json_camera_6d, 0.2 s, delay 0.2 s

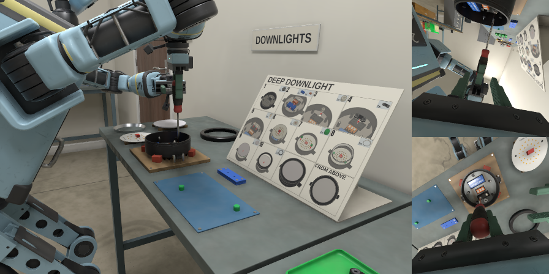R -86 -135 921, -1 96 29, -25 -28 93, 29. L -116 -162 1030, 18 27 -94, 98 -5 17, 46. Base. Camera 335, 1 -96 -28
{"right": {"position": [-0.086, -0.135, 0.921], "rotation": [-0.969, 0.061, -0.240, -0.248, -0.282, 0.927], "gripper": 0.029}, "left": {"position": [-0.116, -0.162, 1.030], "rotation": [-0.004, 0.961, 0.278, 0.984, -0.046, 0.174], "gripper": 0.046}, "base": [0.000, 0.000, 0.000]}

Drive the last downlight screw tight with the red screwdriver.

{"right": {"position": [-0.089, -0.131, 0.921], "rotation": [-0.786, -0.180, 0.591, 0.618, -0.222, 0.754], "gripper": 0.000}, "left": {"position": [-0.115, -0.162, 1.030], "rotation": [-0.004, 0.961, 0.278, 0.984, -0.046, 0.174], "gripper": 0.046}, "base": [0.000, 0.000, 0.000]}
